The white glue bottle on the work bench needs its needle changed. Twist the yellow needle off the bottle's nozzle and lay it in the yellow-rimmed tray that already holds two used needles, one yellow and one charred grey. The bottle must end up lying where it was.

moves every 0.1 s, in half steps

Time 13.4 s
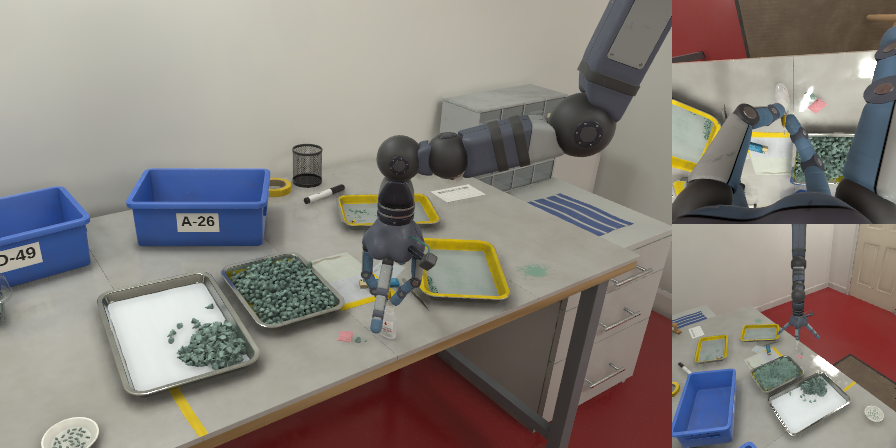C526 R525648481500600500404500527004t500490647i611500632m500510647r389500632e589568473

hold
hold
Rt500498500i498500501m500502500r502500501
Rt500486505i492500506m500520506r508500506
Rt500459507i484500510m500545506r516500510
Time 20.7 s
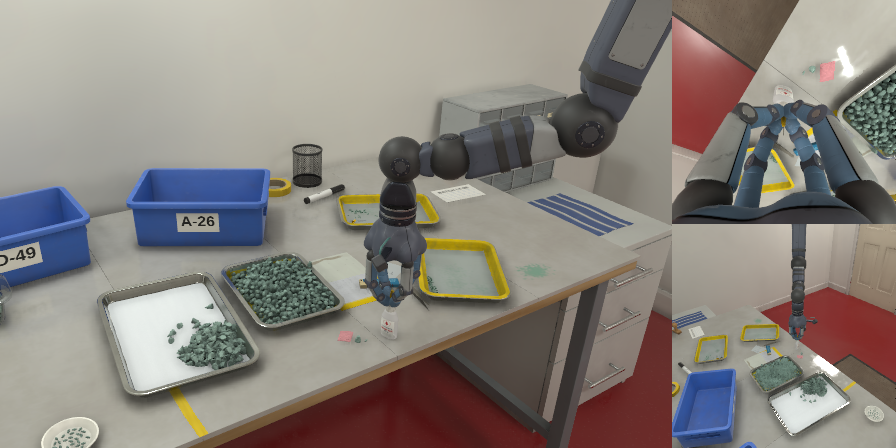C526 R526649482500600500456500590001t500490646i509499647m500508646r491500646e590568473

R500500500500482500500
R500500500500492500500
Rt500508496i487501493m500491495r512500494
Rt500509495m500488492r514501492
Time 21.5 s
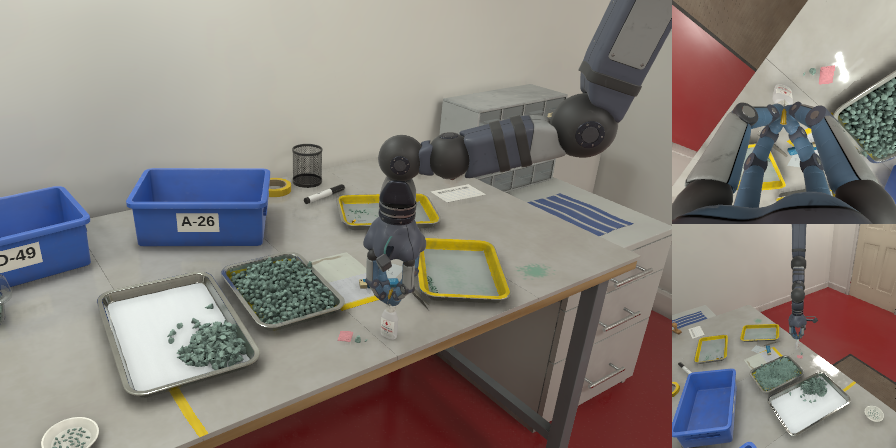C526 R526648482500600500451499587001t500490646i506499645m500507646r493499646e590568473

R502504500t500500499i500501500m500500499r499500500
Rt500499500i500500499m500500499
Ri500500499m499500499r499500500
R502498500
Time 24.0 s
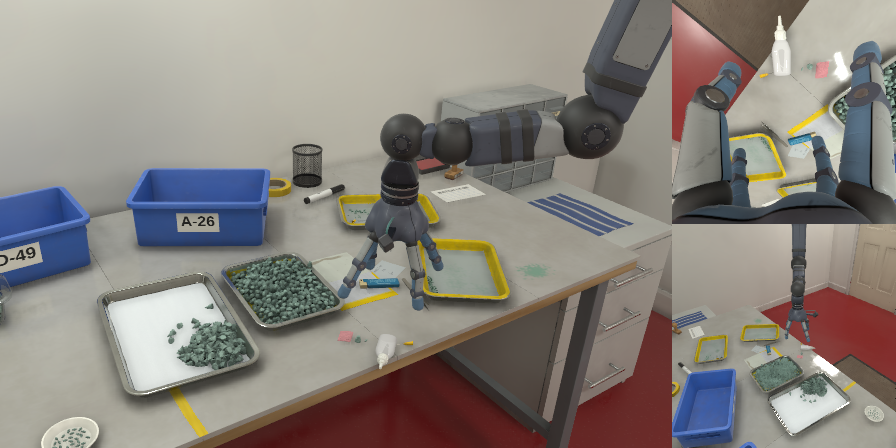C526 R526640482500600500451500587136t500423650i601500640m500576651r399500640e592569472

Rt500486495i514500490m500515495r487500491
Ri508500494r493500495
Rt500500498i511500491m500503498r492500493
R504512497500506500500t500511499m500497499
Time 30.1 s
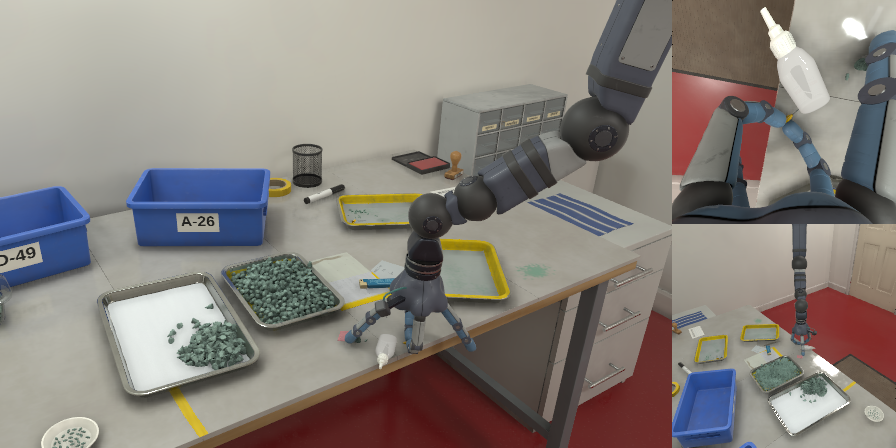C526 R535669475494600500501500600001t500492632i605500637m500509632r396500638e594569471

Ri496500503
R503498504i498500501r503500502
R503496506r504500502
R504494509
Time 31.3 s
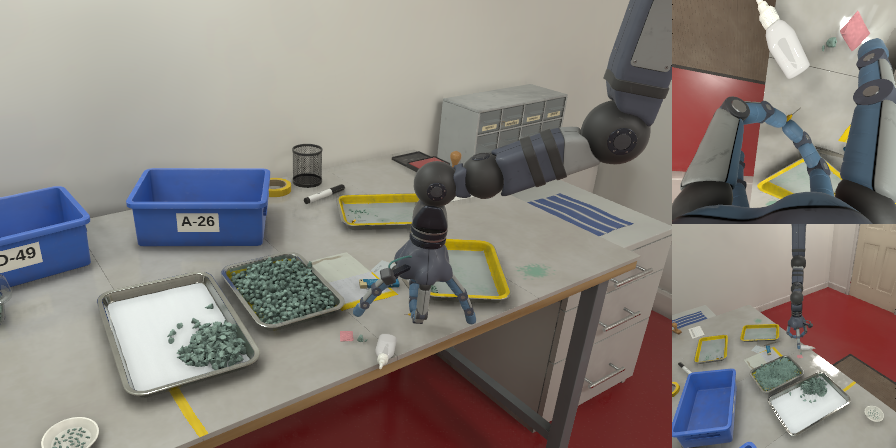C526 R537658481494600500500500600000t500492633i599500641m500508632r402500640e602570471

hold
hold
hold
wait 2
R486494523502500500500
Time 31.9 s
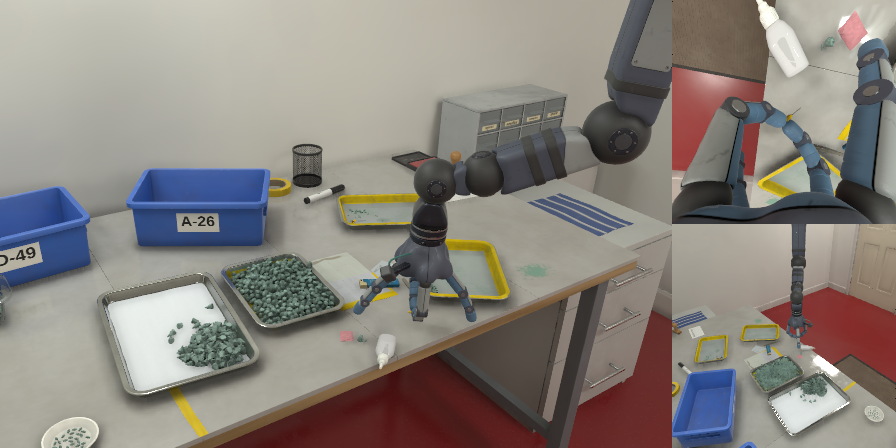C526 R537657481494600500501500600000t500492633i599500641m500508632r402500640e602570471

R472488546504498501500
R460480568504496501500
R460478582506498501500
R458474593507498503500
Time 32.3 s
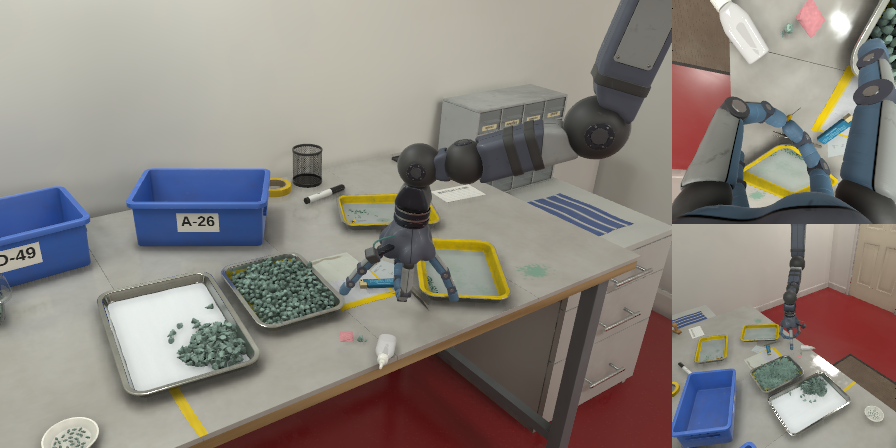C526 R531654492494600502499498600000t500492633i599500641m500508632r402500640e594569474

R464472594506496501500
R471468595506496501500
R477466596506498501500
R485468596508498499500
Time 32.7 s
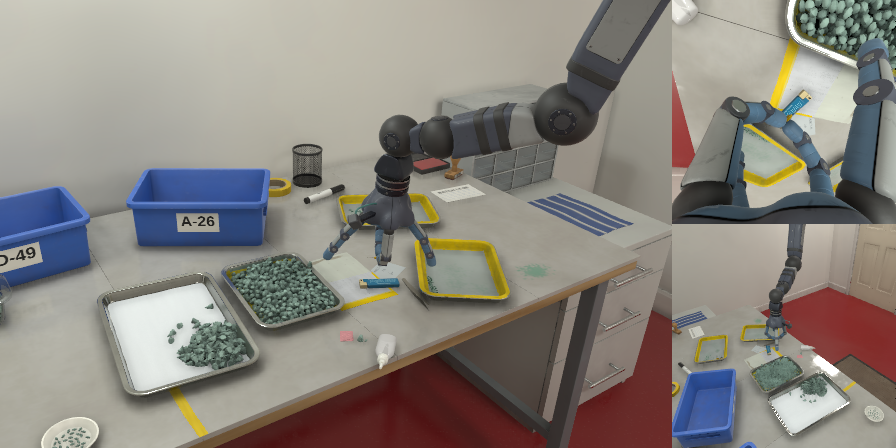C526 R523647515492599507497493600000t500492633i599500641m500508632r402500640e585566482

R489466597508498499500
R493464597506498499500
R501464597506498499500
R505462597506498499500
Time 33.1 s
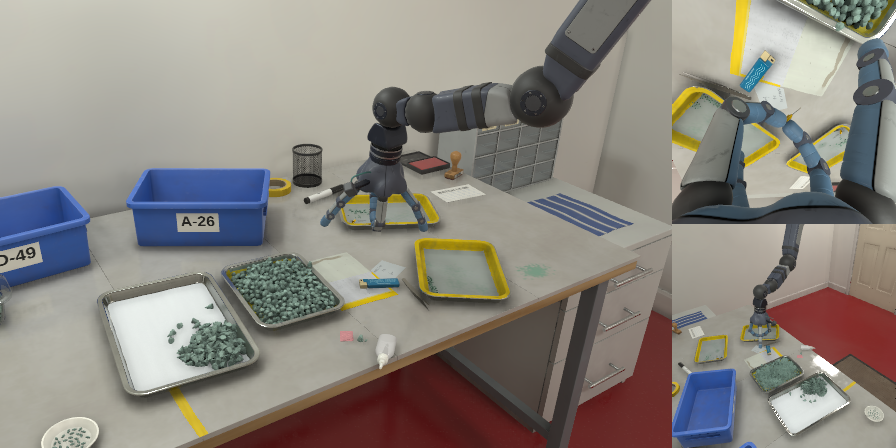C526 R521640533493599510495489599000t500492633i599500641m500509633r402500640e578562490

R511460596506498497500
R517460594506498497500
R521460592506498499500
R529460590506498497500
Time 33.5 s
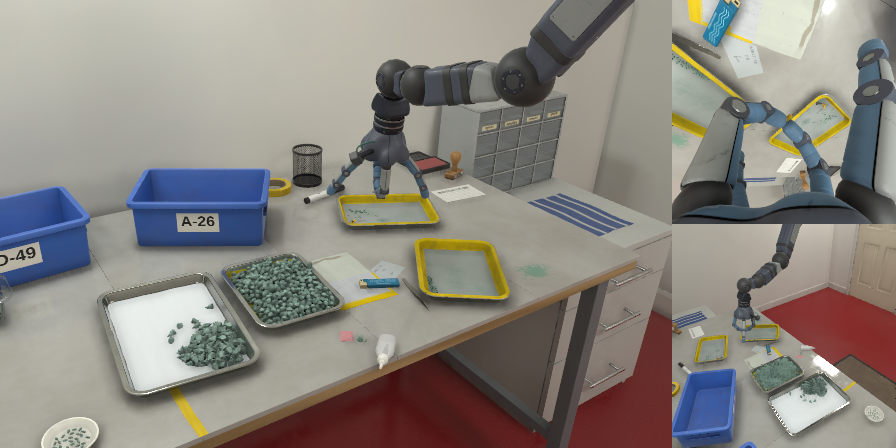C526 R525631556493599515493485599000t500492633i599500641m500509633r402500640e574557500

R531456590506498497500
R534456587504498497500
R542456584504498497500
R546454583504498497500
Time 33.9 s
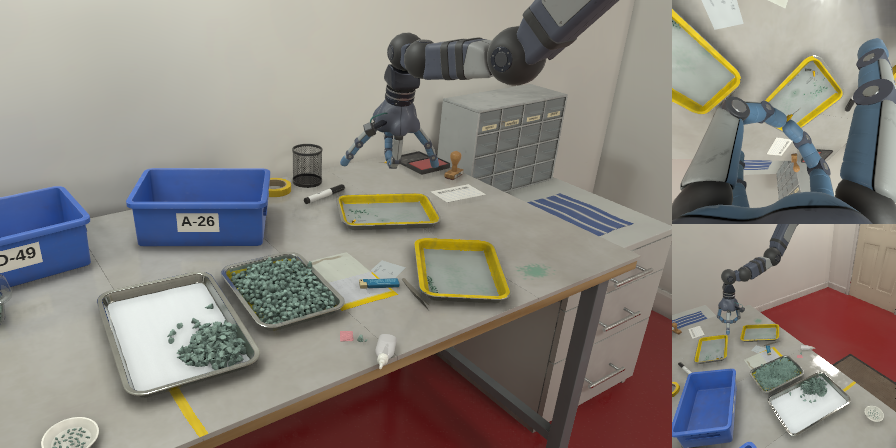C526 R532621575495598517491482598000t500492633i599500641m500509633r402500640e573551511

R547454581504498497500
R551454578504498497500
R554456572503498495500
R549462558
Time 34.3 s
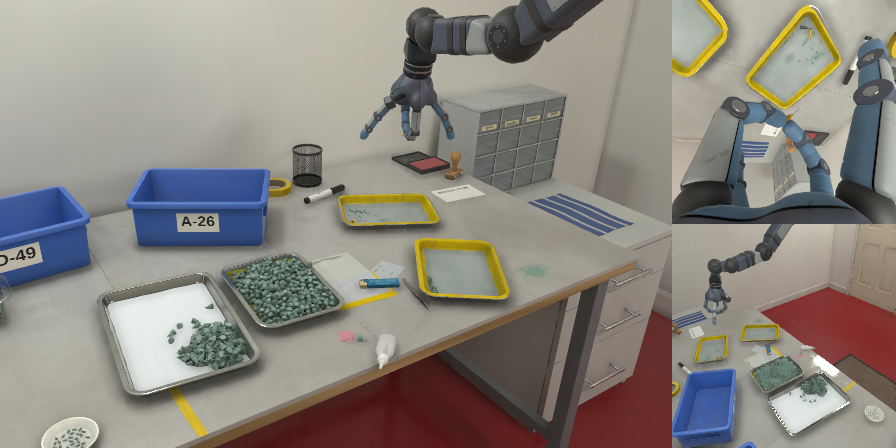C526 R543611592496598519489480597000t500492633i599500641m500509633r402500640e574544521

R538468544504500497500
R523484524
hold
hold
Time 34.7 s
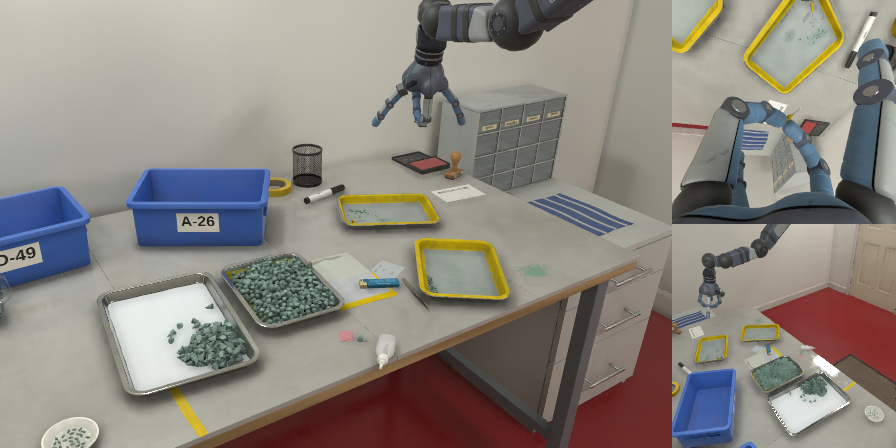C526 R548607598497598521488479597000t500492633i599500641m500509633r402500640e575541525

hold
hold
hold
R500502500
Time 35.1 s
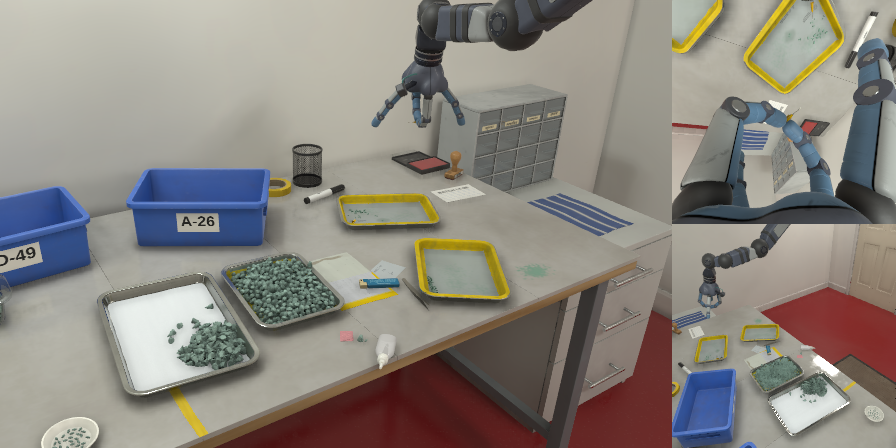C526 R548607598498598521489479597000t500492633i599500641m500509633r402500640e575540525

R500510500e500510500
R500522500e500522500
R500532500e500534500
R500542500e502540502
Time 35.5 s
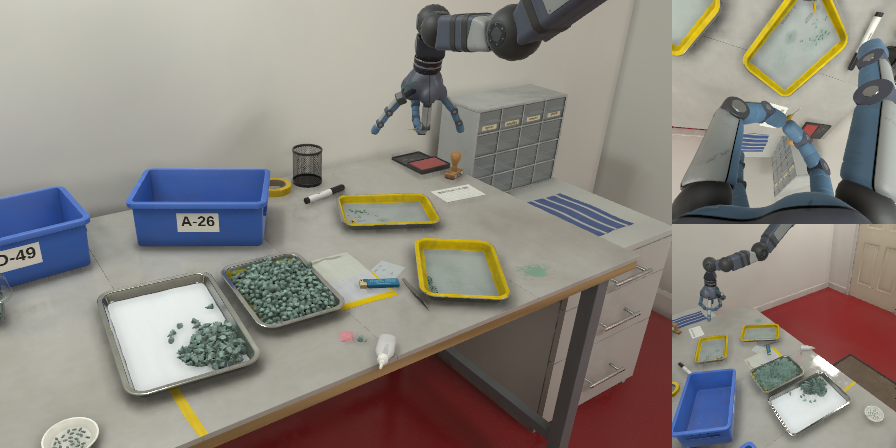C526 R548613598498598521488479597000t500492633i599500641m500509633r402500640e575545525

R500552500e504544501
R500552500e504544501
R500544500e502544500
R500540500e502542500
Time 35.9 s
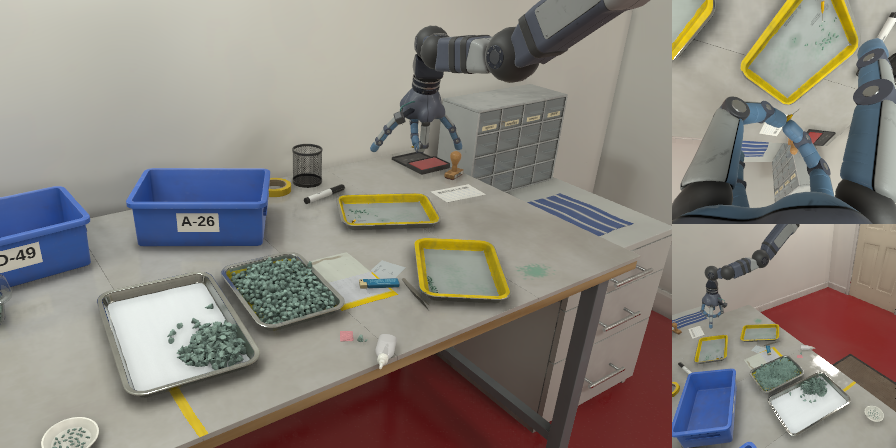C526 R548623598498598521489479597000t500492633i599500641m500509633r402500640e576554525

R500538500e500540500
R500540500e500540500
R500538500e500540500
R500538500e500540500
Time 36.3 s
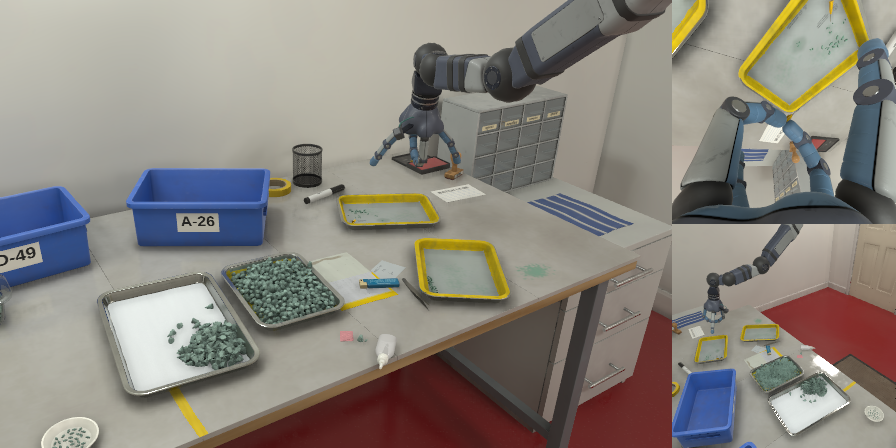C526 R548631598498598521489479597000t500492633i599500641m500509633r402500640e576562525

R500540500e500540502
R500540500e500540502
R500540500e500540502
R500540500e500540500
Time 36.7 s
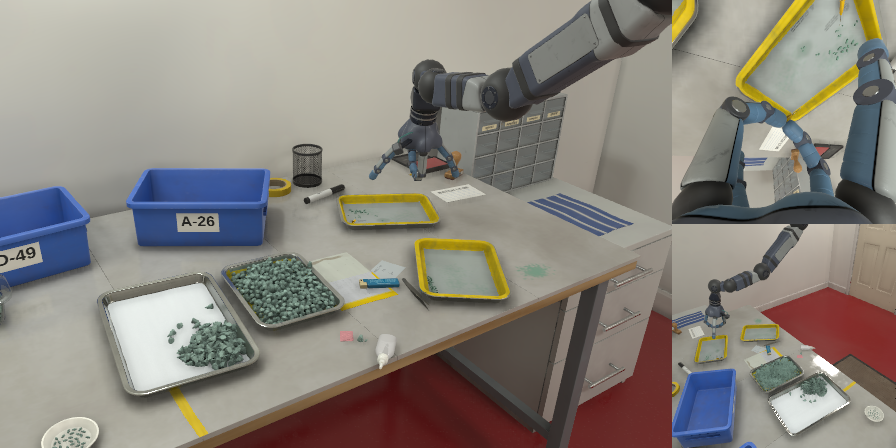C526 R548640598498598521489479597000t500492633i599500641m500509633r402500640e576571525

R500540500e500540500
R500538500e500540500
R500536500e500540502
R500538500e500540502
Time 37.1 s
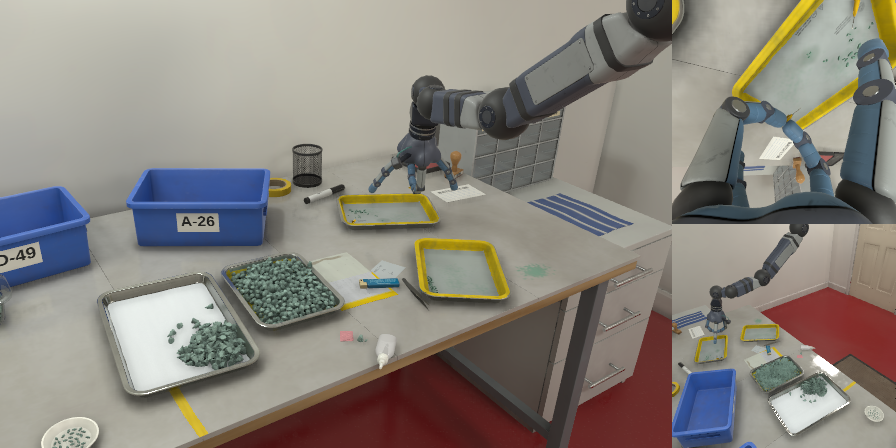C526 R548648598498598521489479597000t500492633i599500641m500509633r402500640e576580525

R498540500e500540502
R500536500e498540502
R500526500e494536501
R500516500e496522501
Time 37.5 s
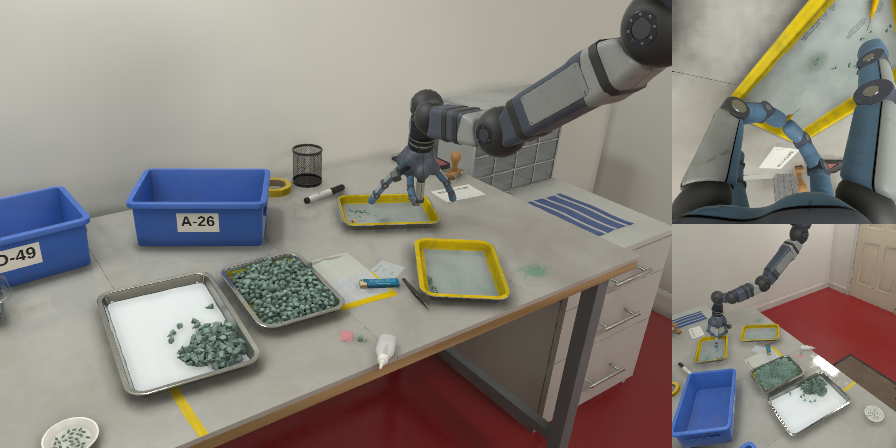C526 R548655598497598521488479597000t500492633i599500641m500509633r402500640e575588525

hold
hold
hold
hold
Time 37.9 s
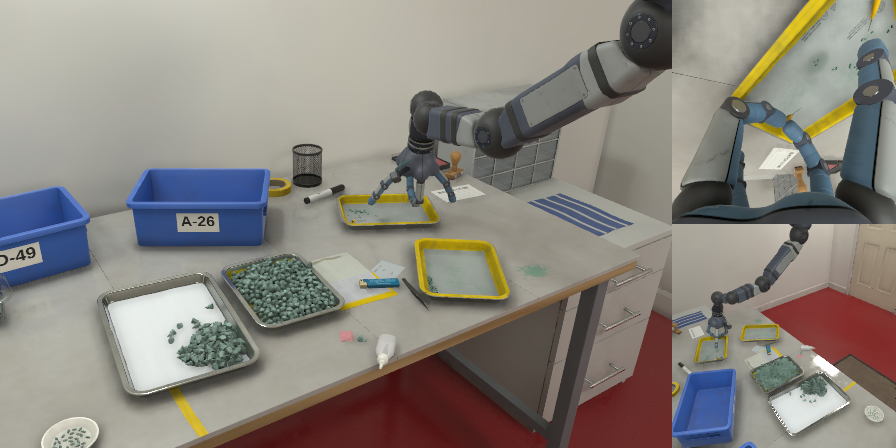C526 R548656598498598521489479597000t500492633i599500641m500509633r402500640e575589525

R501522508
R503540514
R503546514
R498540511
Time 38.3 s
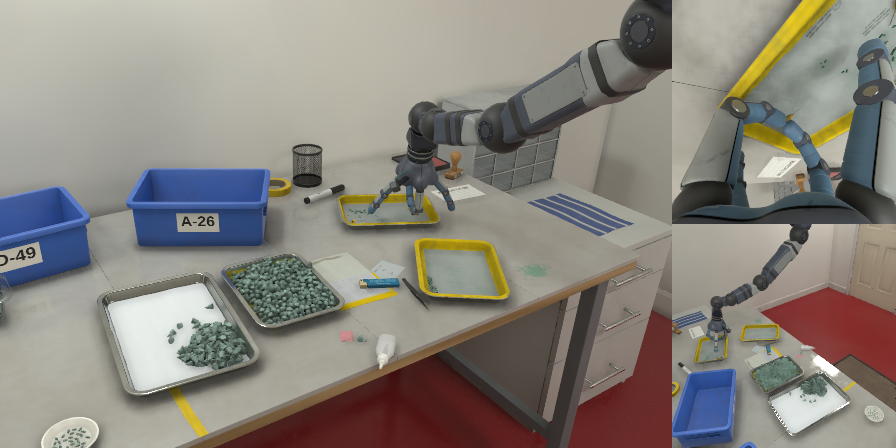C526 R549663600498598521489479597000t500492633i599500641m500509633r402500640e577587528

R497532505
R500520502
R502510500498498500500
R500504500
